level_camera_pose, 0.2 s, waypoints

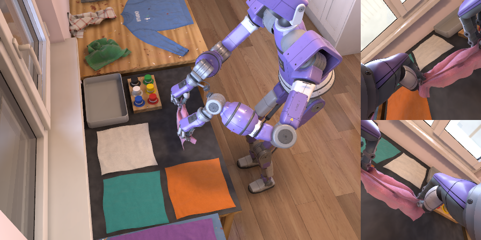R -8 1268 1107, -1 100 -1, -98 -1 -18, 0, tips 13 38 123, 21 47 124, 4 50 126, -13 47 122. L 27 1269 939, -1 100 0, 98 1 18, 0, tips 11 -45 121, 21 -48 125, 4 -58 124, -12 -47 122. Base. Camera 1392, 0 78 63, 100 1 0
R498817527499600499402499482000t500500500i500500500m500500500r500500500 L507817485499600500598501518000t500500500i500500500m500500500r500500500 B500500500

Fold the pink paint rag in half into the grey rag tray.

R497817527499600500402499482000t508538478i497475486m502485492 L506817484499600500598501518000t509468480i496526486m501508497
